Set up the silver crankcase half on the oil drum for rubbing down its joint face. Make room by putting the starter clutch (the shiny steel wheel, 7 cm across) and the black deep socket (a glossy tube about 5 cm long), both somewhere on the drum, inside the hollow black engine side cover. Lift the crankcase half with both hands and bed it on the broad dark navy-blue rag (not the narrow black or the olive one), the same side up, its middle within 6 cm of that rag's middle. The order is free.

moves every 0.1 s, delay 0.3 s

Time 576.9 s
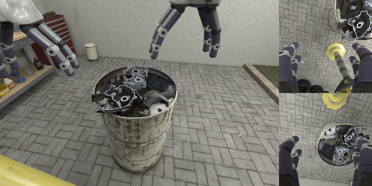C541 R543550373500600500400500495202t529383735i529616735m471616735r471384735e618488285 L406560356500600500600500505202t529617735i529383734m471383734r471617734e317487280

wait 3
L498500501
L497500501500499499500
L496500501500498498500
L495500501500498498500
L495500502501498498500
L494500502501498498500e494505495
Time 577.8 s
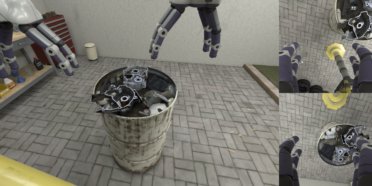C541 R543550373500600500400500495202t529383735i529616735m471616735r471384735e619488285 L405560356501600500600499506202t529617735i529383734m471383734r471617734e316488279

L493501502500498498500e494505494
L491501503500497497500e493508495
L491501503500497497500
L490501503501497497500
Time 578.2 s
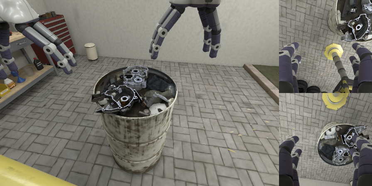C541 R543550373500600500400500495202t529383735i529616735m471616735r471384735e619488285 L403560357505600501599495509202t529617735i529383734m471383734r471617734e313491277

L490502503501497497500
L489503504500496496500e489513494
L489504504500496496500e490513494
L489504504500496496500e489515494
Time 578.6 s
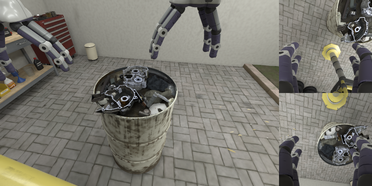C541 R543550373500600500400500495202t529383735i529616735m471616735r471384735e619488285 L399560359510599502599490514202t529617735i529383734m471383734r471617734e308497276

L490504504500496495500e488518495
L489505505500496495500e488520496
L490506505500496495500e488520496
L490507506500496495500e488522497
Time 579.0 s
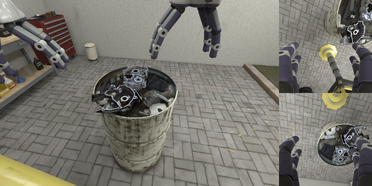C541 R543550373500600500400500495202t529383735i529616735m471616735r471384735e619488285 L395562360518598502596482520202t529617735i529383734m471383734r471617734e302504273

L491507506500496494500e489523498
L492509506499496494500e489524499
L493510507499496494500e489526500
L494510507499497494500e490526501
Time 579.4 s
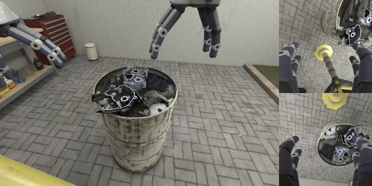C541 R543550373500600500400500495202t529383735i529616735m471616735r471384735e619488285 L391565363526596503593474525202t529617735i529383734m471383734r471617734e297514272

L496511507499497493500e491527502
L498511508499497493500e492528504
L500512509499497494500e493529506
L502513509499498494500e494530507
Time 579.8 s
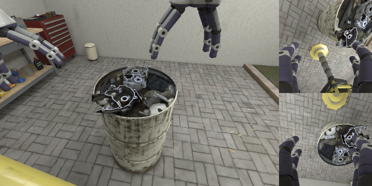C541 R543550373500600500400500495202t529383735i529616735m471616735r471384735e619488285 L389569366536593503588465531202t529617735i529383734m471383734r471617734e292527272

L504514510498498493500e495530508
L506513510498498493500e497531512
L509514510498499493500e498533514
L512514511498500494500e500532517
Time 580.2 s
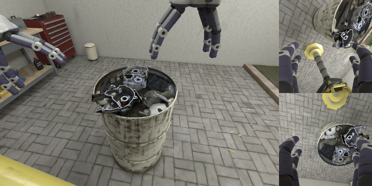C541 R543550373500600500400500495202t529383735i529616735m471616735r471384735e619488285 L390574370546589503583456535202t529617735i529383734m471383734r471617734e290540275

L515513511498500494500e502531519
L518513511498500494500e503531520
L521512511498501494500
L524512512498501494500e507530523
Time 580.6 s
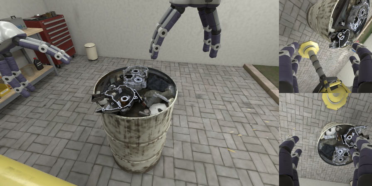C541 R543550373500600500400500495202t529383735i529616735m471616735r471384735e619488285 L395579374555584501578449537202t529617735i529383734m471383734r471617734e290553282

Re501500500 L526511512498501494500e509525524
L529509511498502494500e510521525
L533507511498503494500e513522528
L535507511498503495500e514519528
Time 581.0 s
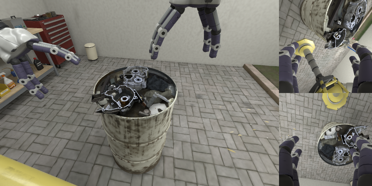C541 R543550373500600500400500495202t529383735i529616735m471616735r471384735e619488285 L405584378562579497574444538202t529617735i529383734m471383734r471617734e293566292

L536506510498503496500e516516529
L536505509499503497500e518514530
L536504509499504498500e519510530
L536504508499504498500e518507527
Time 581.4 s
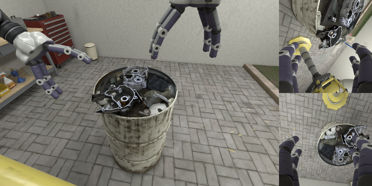C541 R543550373500600500400500495202t529383735i529616735m471616735r471384735e618488285 L420586383567574491571440537202t529617735i529383734m471383734r471617734e300575305

L535502508499504498500e519504527
L532502508500503499500e519503525
L530503509500503501500e520499526
L528503510500503502500e520496525
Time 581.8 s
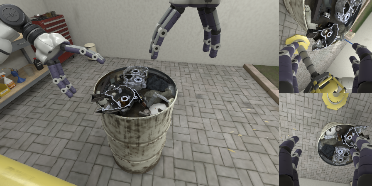C541 R543550373500600500400500495202t529383735i529616735m471616735r471384735e618488285 L435588386568572485572439533202t529617735i529383734m471383734r471617734e308579318

L525503510500503502500e520493524
L523503510500503503500e519490522
L520504510500503504500e518488520
L518503511501503504500e518486519
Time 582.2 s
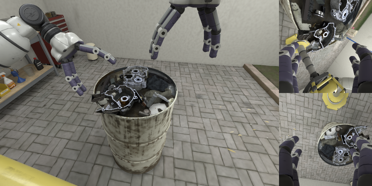C541 R543550373500600500400500495202t529383735i529616735m471616735r471384735e618488285 L447589389565574480576442530202t529617735i529383734m471383734r471617734e318577330

L516503512501503505500e517486517
L515502511501502505500e518484517
L514501511502502506500e518482516
L513501511502502506500e519482516
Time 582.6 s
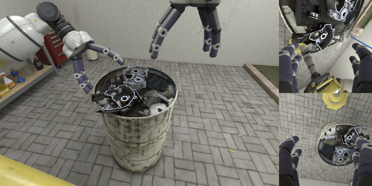C541 R543549373500600500400500495202t529383735i529616735m471616735r471384735e618488285 L455590394559578476581447526202t529617735i529383734m471383734r471617734e327572339

Re502500500 L513500511502502507500e519481515
L511500511502501507500e517479512
L511499510503501507500e518477512
L510498509503501507500e518478511
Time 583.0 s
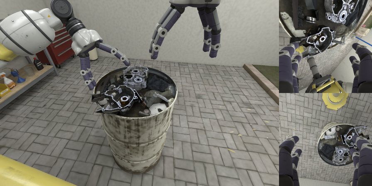C541 R543550373500600500400500495202t529383735i529616735m471616735r471384735e618488286 L460592398551583475586454522202t529617735i529383734m471383734r471617735e335565346

L509497510504501507500e516479509
L508497510504501507500e516477508
L507497509504500508500e516476507
L506497509504500508500e516476506
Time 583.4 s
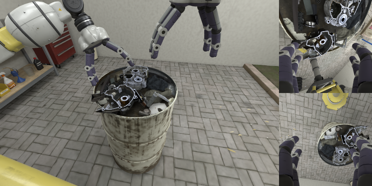C541 R543549373500600500400500495202t529383735i529616735m471616735r471384735e618488285 L464591403541588477591462519202t529617735i529383734m471383734r471617735e343555351

L505495509504500507500e515476505
L504495509504500507500e515476504
L504495508504500507500e514478503
L503494509505499507500e513478502
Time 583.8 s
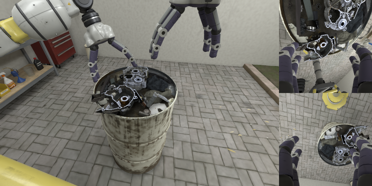C541 R543550373500600500400500495202t529383735i529616735m471616735r471384735e618488286 L466590407531593480594472517202t529617735i529383734m471383734r471617735e350546354

L502493509505499507500e513477501
L501493507504500507500e513480501
L500493507504500507500e512480500
L500494508504499506500e510481499
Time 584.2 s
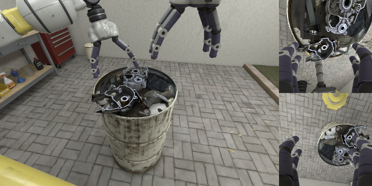C541 R543550373500600500400500495202t529383735i529616735m471616735r471384735e619488286 L467588411522596485597480516202t529617735i529383734m471383734r471617735e357536355

L499493508504499506500e510481498
L499493507504499505500e509483498
L499493506504499505500e508484498
L498493506504499505500e507485498
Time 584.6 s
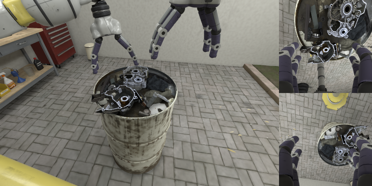C541 R543550373500600500400500495202t529383735i529616735m471616735r471384735e619488286 L466586414513599490598489516202t529617735i529383734m471383734r471617735e362528355

L498493505503499504500e507486498
L498494505503499504500e506489498
L498494505503499503500e506489498
L498495504502500503500e506489498
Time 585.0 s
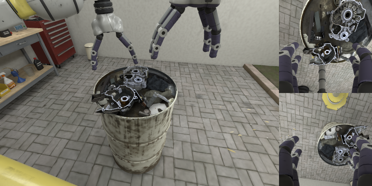C541 R543550373500600500400500495202t529383735i529616735m471616735r471384735e619488286 L465583417507600495598494517202t529617735i529383734m471383734r471617735e365522354

L498494503502500503500e505490498
L499496503502499502500e504493499
L499497503502499502500e503494498
L498497502
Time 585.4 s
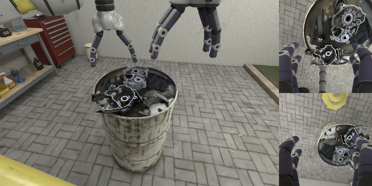C541 R543550373500600500400500495202t529383735i529616735m471616735r471384735e619488286 L464580419502600498598498518202t529617735i529383734m471383734r471617735e368518353

L499498501501500501500
hold
L500500500
L500500500
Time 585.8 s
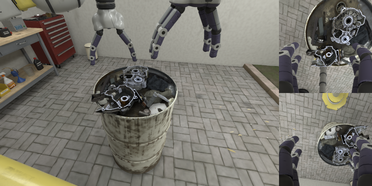C541 R543549373500600500400500495202t529383735i529616735m471616735r471384735e619488286 L463579420500600500598500519202t529617735i529383734m471383734r471617735e368516353

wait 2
R498504503502499501500t500508500i500492500m500492500r500508500 L503503503
R495509507504497502500t500512500i500488500m500488500r500512500 L507507507
R493514511505495503500t500511500i500489500m500489500r500511500 L511511511
R491517513507494504500t500508499i500489499m500490499r500511499e512505500 L514513514
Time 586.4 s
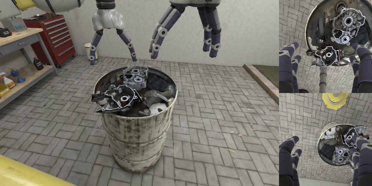C541 R543550374500600500400500495202t529384735i529616735m471616735r471384735e619488285 L463579420500600500598500519202t529617735i529383734m471383734r471617735e369516353

R489520516509493505500t500505500i500489500m500489500r500511500 L517516517
R487522517511491505500t500505500i500489500m500489500r500511500 L519519519
R486527521512490506500t500507500i500488500m500488500r500512500 L522522522
R485530523513489507500t500508500i500489500m500489500r500511500e524519502 L524524524
